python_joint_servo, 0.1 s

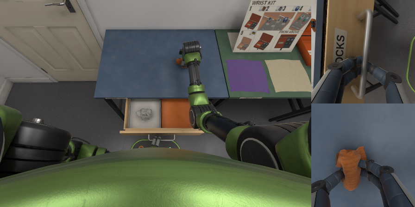R joints -5 21 83 -9 -63 -166, 664 -186 141, 2 0 -100, -99 14 -2, 13, tips 0 -34 143, 12 -5 143, -12 -3 144. L joints -99 -29 108 -17 -70 93, 189 -16 26, 79 -26 -55, -57 -1 -82, 0, tips 0 5 143, 12 -2 143, -12 2 142. Torso joints 596. Base. Head 0 69. Camera 88 1 895, 36 0 -93, 0 -100 0
right.servo_j([-0.085, 0.361, 1.446, -0.160, -1.105, -2.896])
right.gripper.move(0.013)
right.move_thumb(0.000, -0.034, 0.143)
right.move_index(0.012, -0.005, 0.143)
right.move_middle(-0.012, -0.003, 0.144)
left.servo_j([-1.731, -0.501, 1.877, -0.293, -1.223, 1.618])
left.gripper.move(0.000)
left.move_thumb(0.000, 0.005, 0.143)
left.move_index(0.012, -0.002, 0.143)
left.move_middle(-0.012, 0.002, 0.142)
torso.move(0.596)
base.move(0.000, 0.000, 0.000)
head.move(0.000, 1.199)

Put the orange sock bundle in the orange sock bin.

right.servo_j([-0.086, 0.365, 1.435, -0.159, -1.115, -2.896])
right.gripper.move(0.000)
right.move_thumb(0.000, -0.002, 0.133)
right.move_index(0.012, -0.023, 0.131)
right.move_middle(-0.012, -0.023, 0.131)
left.servo_j([-1.731, -0.503, 1.891, -0.288, -1.237, 1.612])
left.move_thumb(0.000, -0.022, 0.125)
left.move_index(0.012, 0.012, 0.134)
left.move_middle(-0.012, 0.016, 0.133)
